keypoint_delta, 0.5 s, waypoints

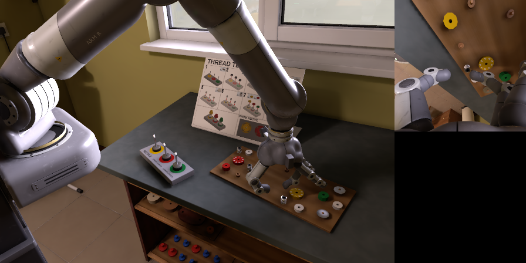R 172 588 634, -1 100 0, 98 1 21, 38, tips 0 -32 158, 30 124 157, 0 29 160, -30 124 158. Camera 1406, -5 51 86, 100 9 0

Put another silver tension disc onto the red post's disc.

R601516441496501507508499489t500501500i500500500m500499500r500502498
